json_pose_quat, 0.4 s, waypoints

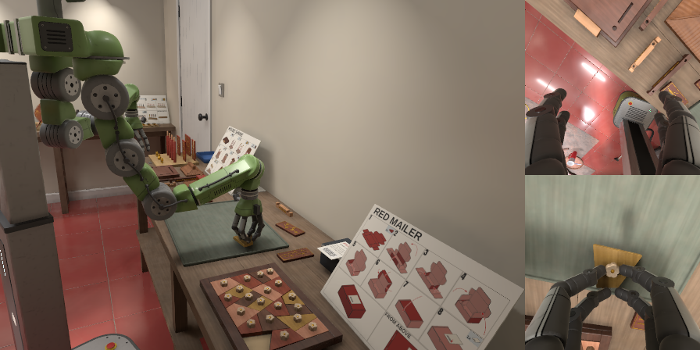R 479 -341 46, 0 0 -100, 99 -10 0, 16, tips 19 -16 146, 18 17 146, -18 10 144, -18 -10 144. L 459 462 210, -1 0 -100, 34 -94 0, 126, tips 18 74 147, 18 -74 147, -18 -74 147, -18 74 147. Base. Camera -303 -1172 640, 68 67 -30, 71 -70 4
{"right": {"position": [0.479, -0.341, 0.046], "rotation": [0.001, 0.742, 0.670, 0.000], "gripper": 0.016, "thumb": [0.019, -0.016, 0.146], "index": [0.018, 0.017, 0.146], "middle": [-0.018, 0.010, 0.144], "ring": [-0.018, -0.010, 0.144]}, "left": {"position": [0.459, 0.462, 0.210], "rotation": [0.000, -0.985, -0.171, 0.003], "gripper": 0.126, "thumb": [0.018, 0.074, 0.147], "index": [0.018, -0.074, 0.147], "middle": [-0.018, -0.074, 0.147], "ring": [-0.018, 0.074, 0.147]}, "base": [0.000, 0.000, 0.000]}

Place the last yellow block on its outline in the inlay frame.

{"right": {"position": [0.435, -0.396, 0.074], "rotation": [0.000, 0.753, 0.658, -0.001], "gripper": 0.002, "thumb": [0.019, -0.012, 0.145], "index": [0.018, 0.010, 0.144], "middle": [-0.018, 0.011, 0.144]}, "left": {"position": [0.459, 0.462, 0.209]}}
